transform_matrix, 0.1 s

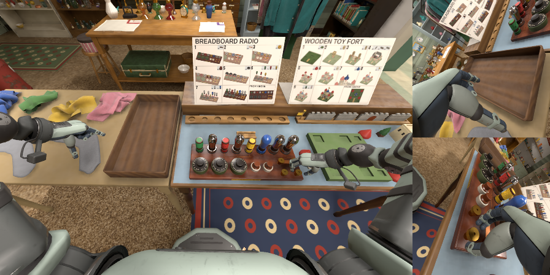R 395 -364 817, -1 0 -100, 42 91 0, 36, tips 13 15 104, 20 64 105, 6 64 105, -8 34 56. L 402 387 975, 0 0 -100, -86 50 0, 61, tips 12 11 103, 13 -89 104, 5 -36 62, -9 -34 55. Base. Camera 125 8 1396, 59 1 -80, 2 -100 0
right matrix: -0.906 0.422 -0.007 0.395 0.422 0.906 -0.001 -0.364 0.006 -0.004 -1.000 0.817; gripper: 0.036; thumb: 0.013 0.015 0.104; index: 0.020 0.064 0.105; middle: 0.006 0.064 0.105; ring: -0.008 0.034 0.056
left matrix: -0.503 -0.864 0.003 0.402 -0.864 0.503 -0.004 0.387 0.002 -0.004 -1.000 0.975; gripper: 0.061; thumb: 0.012 0.011 0.103; index: 0.013 -0.089 0.104; middle: 0.005 -0.036 0.062; ring: -0.009 -0.034 0.055
base: 0.000 0.000 0.000

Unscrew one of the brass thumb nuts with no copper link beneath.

right matrix: -0.906 0.422 -0.006 0.395 0.422 0.907 -0.001 -0.363 0.005 -0.003 -1.000 0.812; gripper: 0.037; index: 0.021 0.064 0.105; ring: -0.009 0.034 0.055
left matrix: -0.503 -0.864 0.002 0.402 -0.864 0.503 -0.005 0.387 0.004 -0.004 -1.000 0.975; index: 0.013 -0.090 0.104
